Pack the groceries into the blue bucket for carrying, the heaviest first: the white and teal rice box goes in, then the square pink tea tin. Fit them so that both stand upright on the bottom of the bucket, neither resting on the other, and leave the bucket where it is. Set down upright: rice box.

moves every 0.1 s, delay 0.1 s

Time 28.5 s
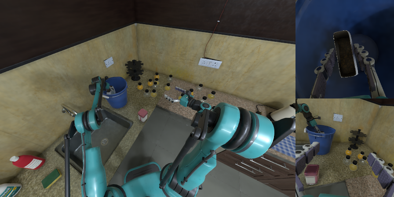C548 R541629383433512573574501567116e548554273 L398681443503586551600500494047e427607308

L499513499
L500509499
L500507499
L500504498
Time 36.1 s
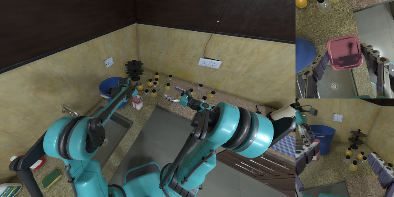C548 R541629383433512573574501567116e548554274 L474656392520593532586499449081e455562272

L460449525502488500500
L458452527501488499500
L456456528501488500500
L453461531502487500500
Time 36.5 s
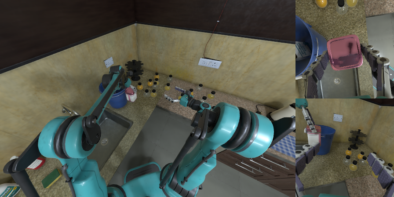C548 R541629383433512573574501567116e548554274 L461640402516592535592499461081e451562273

L451466532502487500500
L448472534502487500500
L446478535502487500500
L445486536502487500500
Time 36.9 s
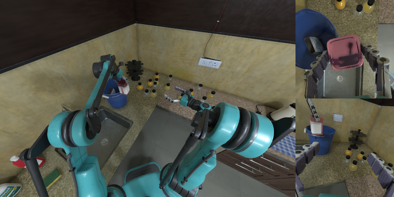C548 R541629383433512573574501567116e548554274 L444629413510592538597500475081e447567280

L444492536502487500500
L448498534501488500500
L453502531501489500500
L463503523501492500500
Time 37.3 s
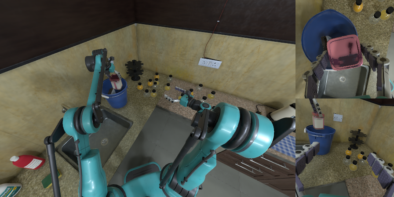C548 R541629383433512573574501567116e548554274 L427627426505592539599499489081e441579293

L475502515502495500500
L486500506
hold
hold
